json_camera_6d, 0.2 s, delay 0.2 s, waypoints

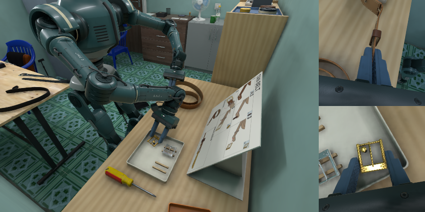R -13 137 700, -40 90 19, -73 -44 53, 43. L 57 -75 843, -25 96 -14, -94 -21 26, 3. Base. Camera 568, -1 -78 -63
{"right": {"position": [-0.013, 0.137, 0.700], "rotation": [-0.559, -0.074, -0.826, -0.726, -0.436, 0.531], "gripper": 0.043}, "left": {"position": [0.057, -0.075, 0.843], "rotation": [-0.214, -0.200, -0.956, -0.944, -0.211, 0.255], "gripper": 0.003}, "base": [0.000, 0.000, 0.000]}

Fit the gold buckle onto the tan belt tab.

{"right": {"position": [-0.014, 0.127, 0.689], "rotation": [-0.562, -0.078, -0.824, -0.723, -0.437, 0.535], "gripper": 0.033}, "left": {"position": [0.056, -0.075, 0.843], "rotation": [-0.209, -0.197, -0.958, -0.946, -0.208, 0.249], "gripper": 0.000}, "base": [0.000, 0.000, 0.001]}
